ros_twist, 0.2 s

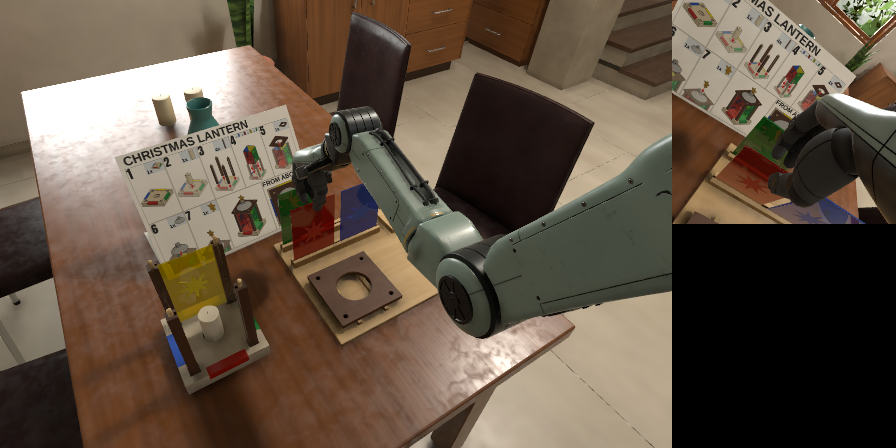R 501 493 197, 0 0 -100, 61 79 0, 17, tips 19 38 148, 31 74 150, 8 74 150, -13 49 79. Base. Camera -152 191 809, 68 26 -69, 37 -93 1

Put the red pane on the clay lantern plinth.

twist: {linear: {x: 0.001, y: 0.001, z: -0.067}, angular: {x: 0.00, y: 0.00, z: 0.00}}
gripper: {position: 0.010}
thumb: {thumb_x: 0.000, thumb_y: 0.019, thumb_z: 0.000}
index: {index_x: 0.000, index_y: -0.020, index_z: 0.000}
middle: {middle_x: 0.000, middle_y: -0.025, middle_z: 0.000}
ring: {ring_x: 0.000, ring_y: 0.000, ring_z: 0.000}
cmd_vel: {linear: {x: 0.000, y: 0.000}, angular: {z: 0.00}}
